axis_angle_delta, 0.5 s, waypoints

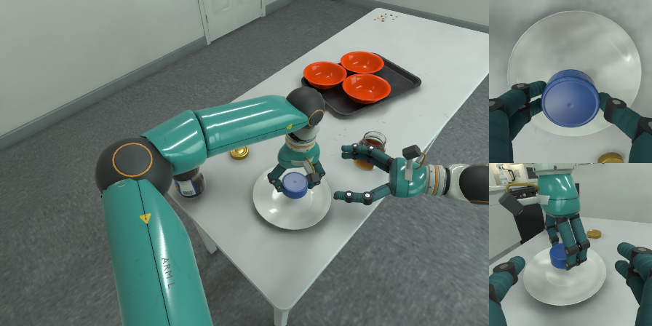R 544 5 126, 31 93 -20, 95 -32 -1, 107, tips 0 -63 145, 12 62 147, -12 61 147. L 559 109 66, 0 1 -100, -24 97 1, 56, tips 0 38 145, 12 -35 146, -12 -36 146. Camera 178 176 611, 64 8 -77, 3 -100 -9

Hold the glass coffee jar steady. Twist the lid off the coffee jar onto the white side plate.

right position: 0.0 0.0 0.0; rotation: -0.73 -0.67 0.12 0.6; gripper: 10.8; thumb: 0.0 -0.1 0.0; index: 0.0 0.0 0.0; middle: 0.0 0.1 0.0
left position: 0.1 0.5 -2.0; rotation: -0.05 -0.16 0.99 1.8; gripper: 4.1; thumb: 0.0 -3.4 -1.1; index: 0.0 2.7 -0.7; middle: 0.0 2.8 -0.6
